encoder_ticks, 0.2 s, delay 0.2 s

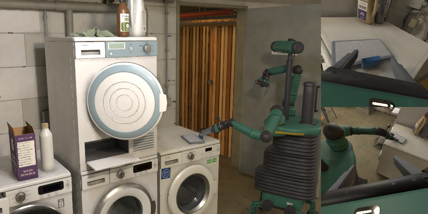R joints 10 -17 -11 122 48 93 48, 306 -86 356, 6 80 -59, 95 14 28, 110. L joints 97 119 92 117 21 -52 46, 589 497 54, 86 30 -40, 33 -94 0, 95. Torso joints 600. Base. Camera -641 3069 851, 53 -83 -20, -84 -54 0
2157,1849,1922,3436,2592,3106,2599,110,3151,3404,3092,3381,2288,1460,2572,95,600,0,0,2048

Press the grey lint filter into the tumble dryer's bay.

2157,1850,1922,3436,2592,3106,2599,110,3057,3533,3096,3389,1984,1261,2721,95,600,0,0,2048
